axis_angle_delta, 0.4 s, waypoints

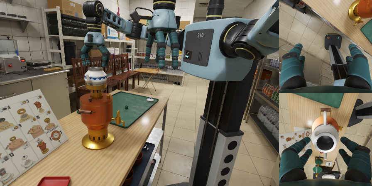R 553 -115 415, 0 0 -100, -91 41 0, 74, tips 19 -45 131, 19 45 131, -19 45 131, -19 -45 131. L 362 196 464, 0 0 -100, 0 -100 0, 112, tips 19 66 131, 19 -66 131, -19 -66 131, -19 66 131. Base. Camera 532 629 510, -24 -92 -31, -97 24 5

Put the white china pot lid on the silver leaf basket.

right position: -5.8 -6.8 2.0; rotation: -0.11 -0.21 -0.97 0.6; gripper: 7.4; thumb: 0.0 0.0 0.0; index: 0.0 0.1 0.0; middle: 0.0 0.0 0.0; ring: 0.0 0.0 0.0
left position: 0.0 0.0 0.0; rotation: 0.49 -0.84 0.23 0.1
base: 0.0 0.0 0.0
